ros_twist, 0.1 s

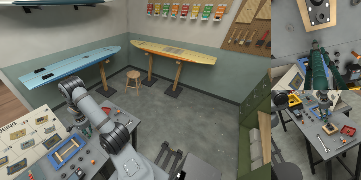R 559 -59 34, 0 0 -100, -87 -50 0, 37. Base. Camera -10 100 853, 46 -63 -63, -81 -59 0

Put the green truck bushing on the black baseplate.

twist: {linear: {x: 0.006, y: -0.008, z: -0.040}, angular: {x: 0.00, y: 0.00, z: 0.00}}
gripper: {position: 0.037}
cmd_vel: {linear: {x: 0.000, y: 0.000}, angular: {z: 0.00}}
